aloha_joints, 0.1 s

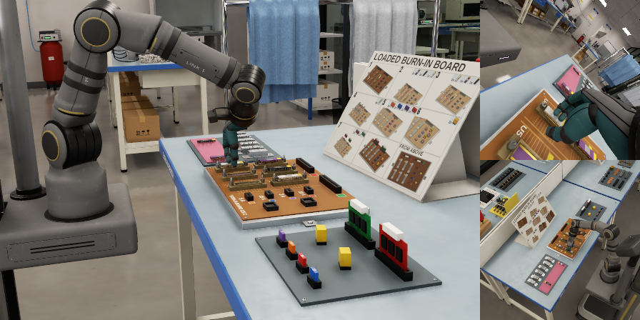R joints 55 19 41 106 25 72 -114, 408 -14 846, -1 1 -100, 1 100 1, 20, tips 13 22 105, 18 56 105, 3 55 105. Torso joints 396. Base. Camera 119 -1230 1185, 24 94 -26, 97 -25 -3
[0.954, 0.325, 0.720, 1.852, 0.442, 1.250, -1.987, 0.25, 0.013, 0.022, 0.105, 0.018, 0.056, 0.105, 0.003, 0.055, 0.105, 0.396, 0.000, 0.000, 0.000]

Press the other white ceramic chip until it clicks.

[0.952, 0.323, 0.717, 1.855, 0.433, 1.244, -1.984, 0.27, 0.013, 0.022, 0.105, 0.017, 0.056, 0.106, 0.004, 0.056, 0.106, 0.395, 0.000, 0.000, 0.000]
